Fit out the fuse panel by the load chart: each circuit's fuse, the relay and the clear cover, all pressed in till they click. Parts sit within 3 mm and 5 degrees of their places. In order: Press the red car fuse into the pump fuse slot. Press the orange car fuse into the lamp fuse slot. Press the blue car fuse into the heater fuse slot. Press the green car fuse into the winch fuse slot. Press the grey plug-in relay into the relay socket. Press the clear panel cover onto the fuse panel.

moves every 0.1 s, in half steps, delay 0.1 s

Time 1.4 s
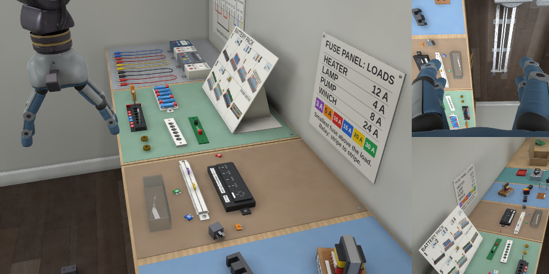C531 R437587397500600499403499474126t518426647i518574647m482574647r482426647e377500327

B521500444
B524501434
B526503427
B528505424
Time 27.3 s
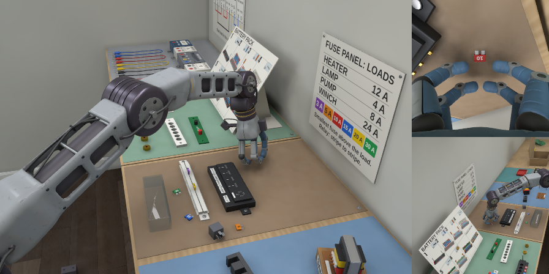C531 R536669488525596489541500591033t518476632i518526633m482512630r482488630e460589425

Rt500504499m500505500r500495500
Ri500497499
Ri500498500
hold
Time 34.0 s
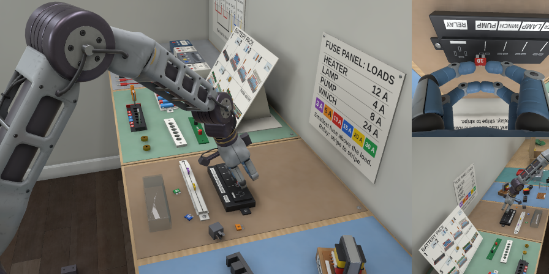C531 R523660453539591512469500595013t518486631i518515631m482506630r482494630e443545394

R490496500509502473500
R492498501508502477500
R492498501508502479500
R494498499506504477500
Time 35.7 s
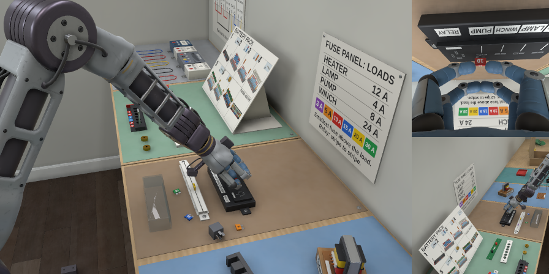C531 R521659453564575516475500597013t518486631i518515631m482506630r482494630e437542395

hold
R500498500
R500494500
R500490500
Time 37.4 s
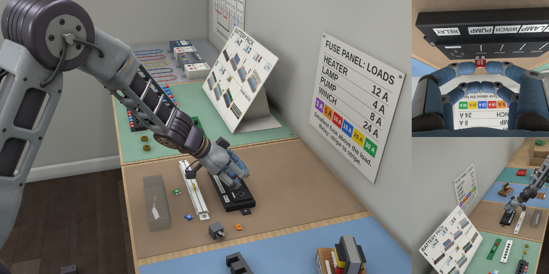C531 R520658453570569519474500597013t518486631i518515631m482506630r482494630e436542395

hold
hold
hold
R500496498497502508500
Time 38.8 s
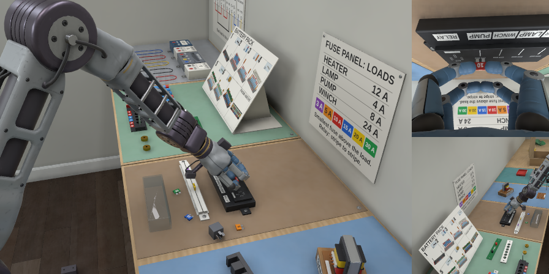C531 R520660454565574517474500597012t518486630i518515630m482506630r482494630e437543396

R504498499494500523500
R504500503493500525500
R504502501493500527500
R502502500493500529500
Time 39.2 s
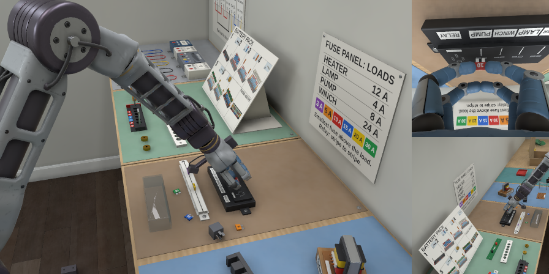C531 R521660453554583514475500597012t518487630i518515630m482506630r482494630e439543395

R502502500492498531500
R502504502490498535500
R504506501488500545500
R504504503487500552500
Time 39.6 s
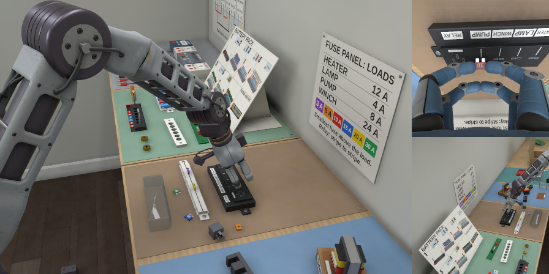C531 R521661453534594509474500597012t518487630i518515630m482506630r482494630e444546395

R502506502486498556500
R502508502486498556500
R502508500486500556500i500496498m500496498r500504498
R502508500484500558500t500503499i500495498m500495498r500505498
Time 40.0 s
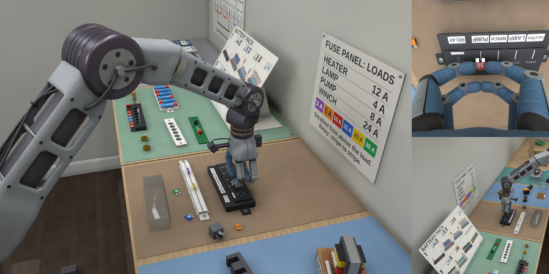C531 R520662453497600499474500597012t518487630i518515630m482506630r482494630e456558400

R500508498484500556500i500494498
R500510498487500551500t500504498m500494497r500506497
R498504498492500531500
hold
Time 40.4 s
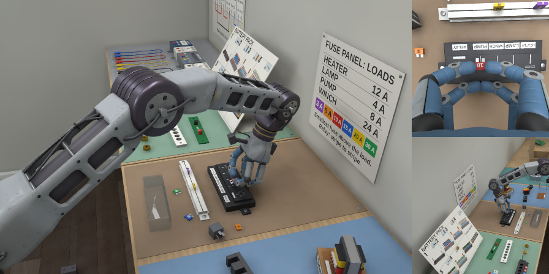C531 R519663453459591489474500597012t518486631i518514631m482506631r482494630e471580406

Rr500505498
Rt500503498i500496498m500496498r500504498
hold
R502496500
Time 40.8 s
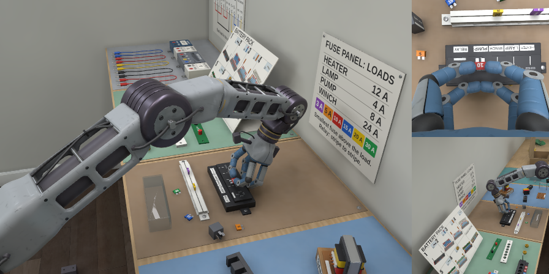C531 R519663453455588488474500597012t518486631i518514631m482506631r482494631e473584406

R502492498
R500490498
R500490498
hold
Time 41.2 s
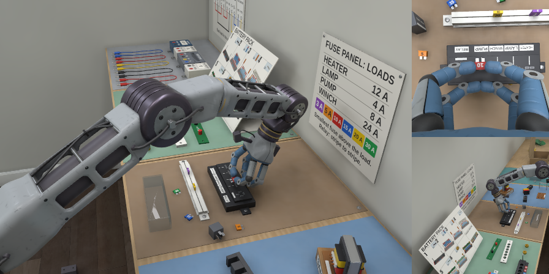C531 R519662453455588488474500597012t519487631i518515631m482506631r482494631e473583406

hold
hold
R506498499501498492500
R512498500505498481500
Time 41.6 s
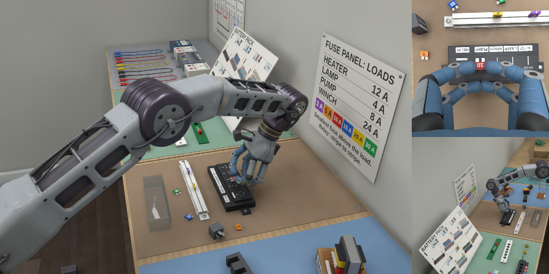C531 R519661453455588488474500597012t519487631i518515631m482506631r482494631e473583406

R522494502510496465500
R532496504512496453500
R536498502516496446500
R538504501518496444500i500495498
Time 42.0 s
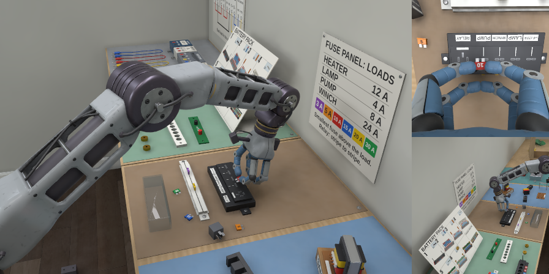C531 R524661453475597493472500596012t519487631i518515631m482506631r482494631e467572403

R532512502515496450500t500504498m500495497r500505497
R524522502511496461500i500494497r500506497
R512526502508498477500i500493497m500494497
R504520499
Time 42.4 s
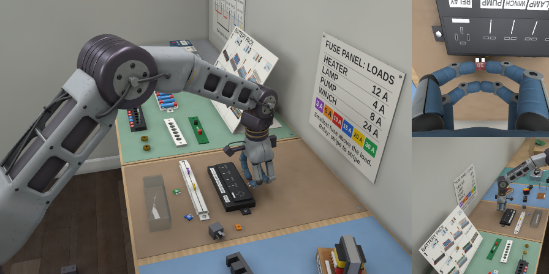C531 R532664454509600503469500595012t519487631i518515631m482506631r482494631e459560399

R498512500i500495498m500495498r500505498
R496504499t500503498m500496498r500504498
R494500499497500504500
R492496497497500508500t500503499
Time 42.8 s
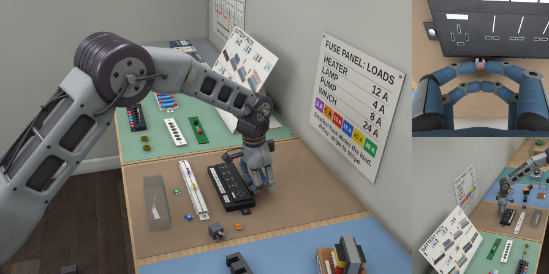C531 R532667454513599505468500595012t519487631i518515631m482506631r482494631e458559399

R492496497496500511500
R494496497496500513500
R494498499496500513500
R492496499496498513500
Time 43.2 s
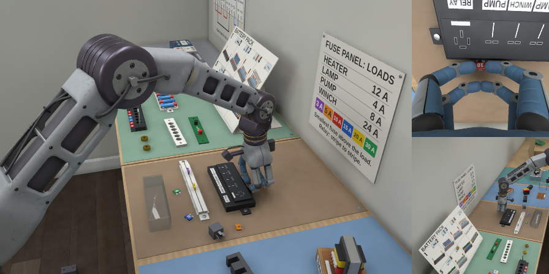C531 R530666453506600502469500595012t519487631i518514631m482506631r482494631e460561400

R491498496495498515500
R492500497495500515500
R494502497t500502499m500495498r500505498
R498498500499500504500
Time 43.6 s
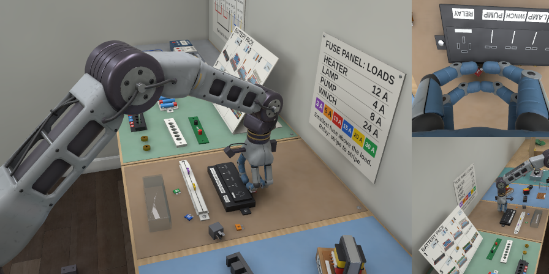C531 R529666452496600499468500595005t519489630i518511630m482506631r482494631e462564401

R500488500500500502500t500503501i500499502m500498500r500502500
R502480500t500504500i500497501
R496476501t500505501i500496501m500498499
R486478501t500504500i500495500
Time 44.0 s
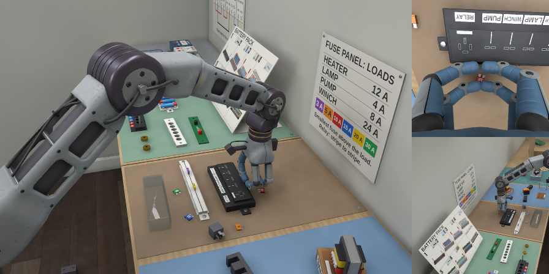C531 R528664452494600498468500595001t519492630i518509631m482506632r482493632e462564401

R469486503t500501499i500498498m500495497r500505497
R471494503t500503497i500495496m500492495r500508495
Rt500501499i500497498m500494497r500506497
R498502500t500501499i500497499m500495497
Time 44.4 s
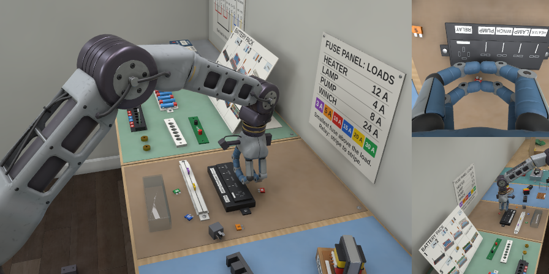C531 R524660453494600498468500595000t519494630i518507630m482506632r482494631e459560400

Rr500505497
R500500500m500496497
R504496501500502498500t500500499i500499499m500498498r500502498
R510490502501506494500t500495500i500505500m500505499r500495499
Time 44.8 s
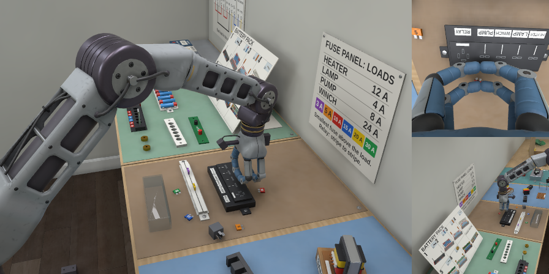C531 R523660453494600498468500595000t519494630i518507630m482506631r482494631e459560400

R528490503505514485500t500489501i500510500m500512499r500488499
R550494505507526473500t500489502i500511501m500513500r500487500
R566512506507534463500t500493500
R568532506505536458500
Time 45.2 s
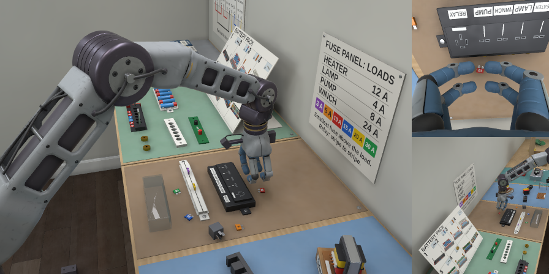C531 R531659454508600501481500598016t519483631i518516631m482517631r482484630e458559399

R555542508504530466500i500502500m500501500r500499500
R533534506502518478500t500499500
R516522503502508488500
hold
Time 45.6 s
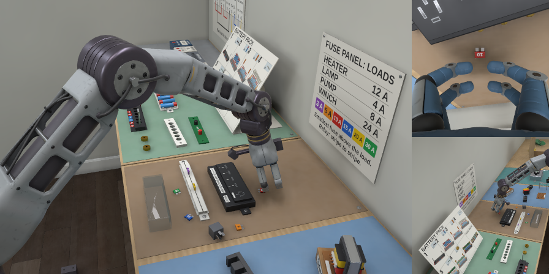C531 R542666455528596500499500600021t519482630i518518631m482519631r482481631e459561401

R502502500
hold
hold
hold
R500510498500502500500
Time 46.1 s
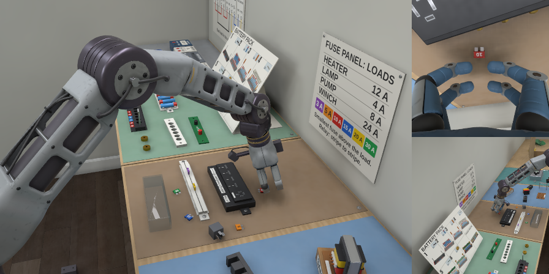C531 R542667455529596501499499600021t519481630i518518631m482519631r482481631e459561402

R500518498
R500524498
R498522498500502500500t500502500i500498500m500498500r500502500
R498518500t500505500i500495500m500495500r500505500
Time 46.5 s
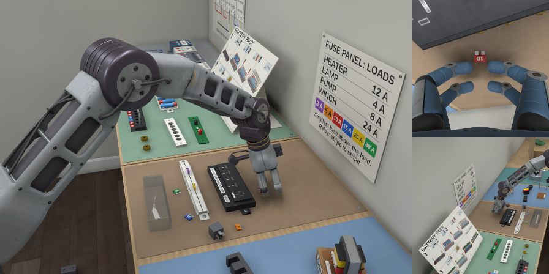C531 R542670455529596500500499600021t519481630i518518631m482519631r482481631e460563402

R500510500i500495500m500495500r500505500
Rt500504500i500495500m500495500r500505500
Rt500498500i500500499m500495500r500505500
Rm500495500r500505500
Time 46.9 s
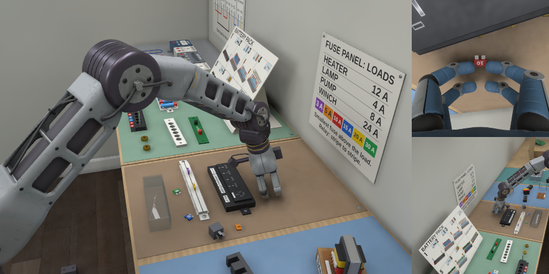C531 R542672454529596500501499600014t519485631i518515631m482514631r482486631e460563403

Rm500495500r500505500
Rm500495500r500505500
Rm500495500r500505500
R500498500t500502500i500499500m500499499r500501499
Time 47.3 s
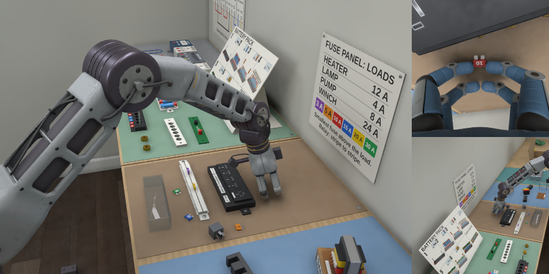C531 R542672454529596500501500600016t519483630i518516630m482508631r482492631e460564403

R500496500t500504499i500496499m500497498r500503498
R500490500
R500486500
R500482500i500496499m500497499r500503499
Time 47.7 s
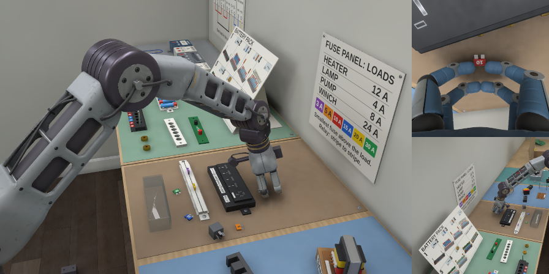C531 R542671454529596500501500600013t519485630i518515630m482507630r482493630e460563402

R500482500
R500488500
Rt500503499
hold
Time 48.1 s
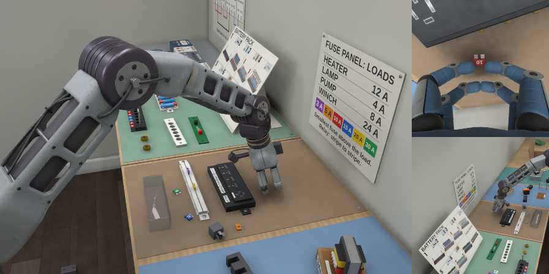C531 R542668454529596500501499600013t519485631i518514631m482507630r482494630e459562402

hold
R492494499499490492500
R482488499499480484500
R470484497503470474500
R466492496504466468500
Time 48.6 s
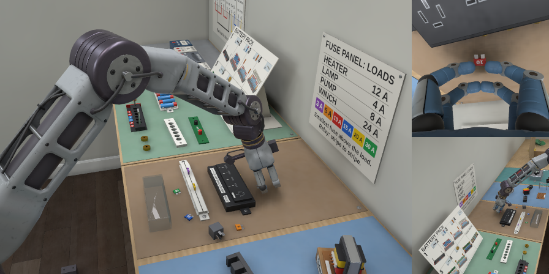C531 R540666454536593503492500600013t519485631i518515631m482507630r482494630e457559401

R470498495505472474500i500496497m500497498
R480508498502480486500i500495497r500503498
R488506498501490494500
R492502499
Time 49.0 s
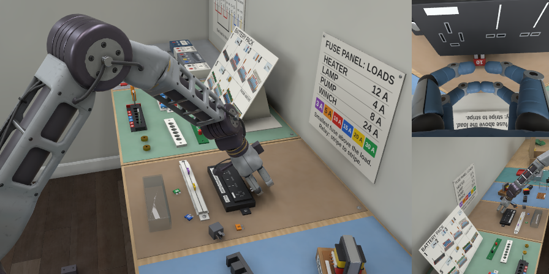C531 R535666454549586513474500596013t519485631i518514630m482506630r482494630e450551397

R494498499499502506500
R496496497496502513500
R496492497495500519500
R494492499494500521500m500496498
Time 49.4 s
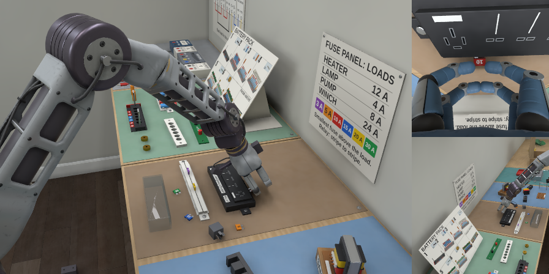C531 R534666453544589512474500597013t519485631i518514630m482506630r482494630e450551397

R492494499494500523500r500504498
R492496499494500523500t500504498
R492496497494500523500
R490498498494500523500
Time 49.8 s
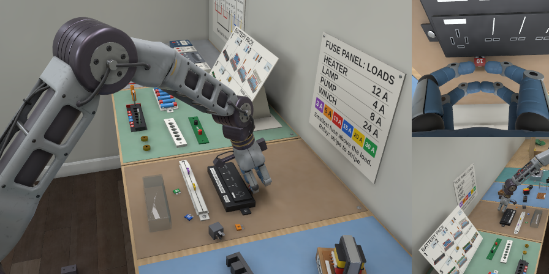C531 R532665453529595508474500597013t519485631i518514630m482506630r482494630e452552397

R492500499497498518500
R496500499498498510500i500494497
R500490500
R500480500
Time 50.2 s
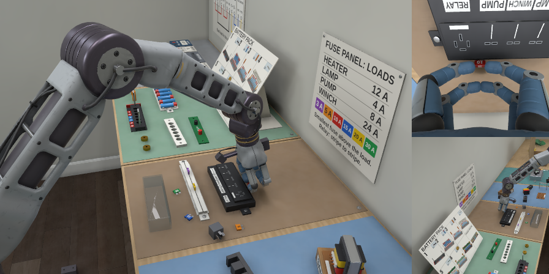C531 R530664453519598506473500596013t519485631i518514630m482506630r482494630e454555397

R496474501
R487476502
R469486505
R456494506
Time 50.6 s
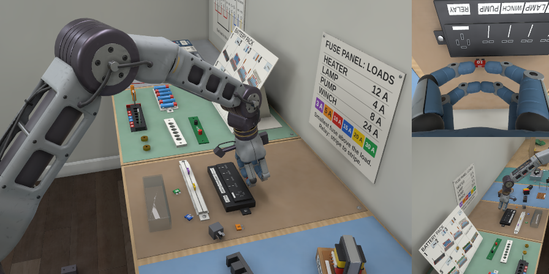C531 R528660453519598506473500596013t519485631i518514630m482506630r482494630e453553397

R460502507
R477502504
R489502502
hold
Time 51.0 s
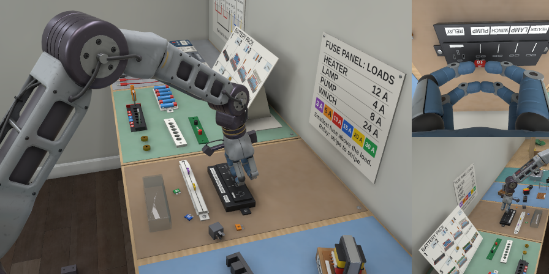C531 R522660454519598505473500596013t519485631i518514630m482506630r482494630e449550396

hold
hold
R498502500501502492500
R496504499505502485500
R496508501
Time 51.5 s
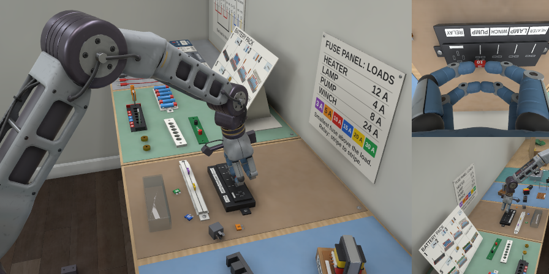C531 R521660454521598506474500596013t519485631i518514630m482506630r482494630e448549396

R500512500501500494500
R500510500
hold
hold
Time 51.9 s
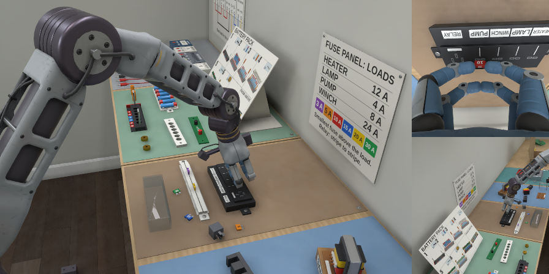C531 R521661454527596507474500597013t519485631i518514630m482506630r482494630e446548396

hold
R500498498500500502500
R500494498499500504500
R502498498
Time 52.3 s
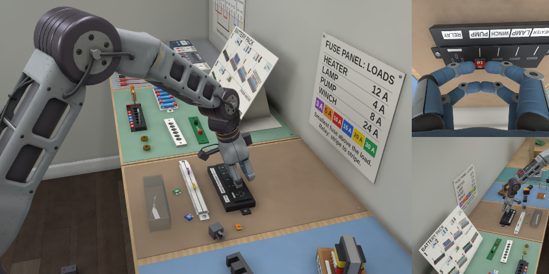C531 R521661454526596507474500597013t519485631i518514630m482506630r482494630e446548396

R500508500
hold
hold
hold
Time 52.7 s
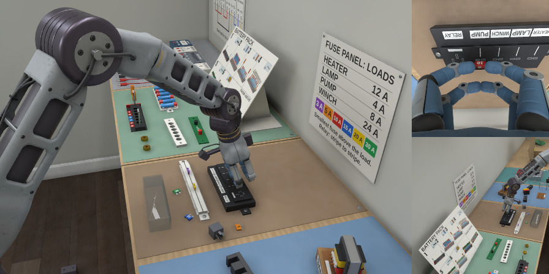C531 R521661454525597507474500597013t519485631i518514630m482506630r482494630e447548396

R502506500494500521500
R504510501489500541500
R506512501487500552500
R502512502486498554500
